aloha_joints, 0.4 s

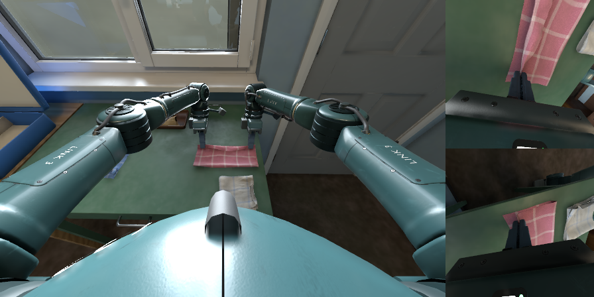R joints 76 5 -95 32 -82 94 -64, 543 -115 774, -36 0 -93, -93 -2 36, 2. L joints 76 -2 -92 24 95 -94 -63, 545 84 775, -35 -1 -94, -94 -1 35, 2. Torso joints 345. Base. Head 0 50. Camera 106 0 1269, 65 0 -76, 0 -100 0
[1.321, -0.031, -1.611, 0.422, 1.664, -1.648, -1.102, 0.02, 1.334, 0.081, -1.658, 0.553, -1.435, 1.636, -1.121, 0.02, 0.345, 0.000, 0.000, 0.000, 0.001, 0.869]

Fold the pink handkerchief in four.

[1.322, -0.003, -1.608, 0.483, 1.664, -1.646, -1.070, 0.15, 1.336, 0.102, -1.658, 0.598, -1.434, 1.633, -1.098, 0.15, 0.345, 0.000, 0.000, 0.000, 0.002, 0.869]
